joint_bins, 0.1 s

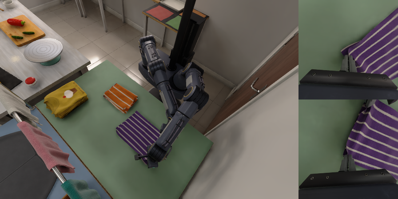R joints -52 91 8 31 -29 68 39, 461 327 833, 19 5 -98, 42 -91 4, 2. L joints 14 57 2 57 -18 60 -51, 632 329 836, 7 -8 -99, -71 -70 1, 2. Torso joints 496. Base. Camera 773 366 1747, -43 -29 -86, -65 75 7

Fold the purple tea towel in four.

130 118 131 143 121 121 133 4 121 125 125 131 124 128 135 0 128 128 128 128
